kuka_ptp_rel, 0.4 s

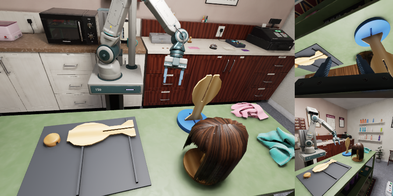R joints -73 15 -9 119 -42 50 109, 341 342 1007, 53 -15 -83, 28 96 0, 66. Torso joints 488. Base. Camera 970 113 1389, -79 14 -60, 11 99 8

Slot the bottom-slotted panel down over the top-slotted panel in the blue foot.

PTP_REL {A1 5.62, A2 -10.75, A3 -2.53, A4 4.87, A5 11.26, A6 5.73, A7 -4.72}
